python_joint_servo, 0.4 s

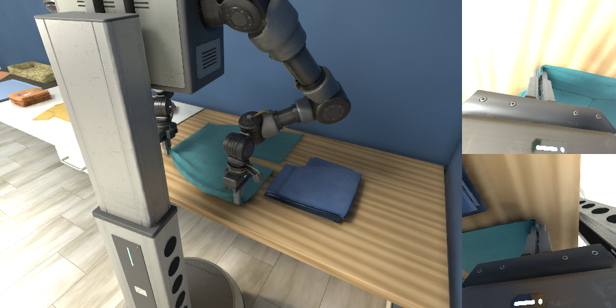R joints 39 33 -122 120 -49 -65 82, 122 -220 824, -1 0 -100, -99 14 1, 3. L joints 59 24 -123 105 -50 -38 67, 299 190 821, 0 0 -100, 99 -14 0, 5. Torso joints 939. Base. Camera -551 -500 1460, 77 35 -53, 41 -91 -1
right.servo_j([0.680, 0.570, -2.131, 2.097, -0.855, -1.141, 1.436])
right.gripper.move(0.003)
left.servo_j([1.026, 0.425, -2.147, 1.831, -0.871, -0.672, 1.170])
left.gripper.move(0.005)
torso.move(0.939)
base.move(0.000, 0.000, 0.000)

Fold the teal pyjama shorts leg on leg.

right.servo_j([0.837, 0.516, -2.107, 2.265, -1.252, -0.996, 1.883])
left.servo_j([1.091, 0.431, -2.123, 1.909, -0.961, -0.651, 1.258])
left.gripper.move(0.004)
torso.move(0.940)
base.move(0.000, 0.000, 0.001)
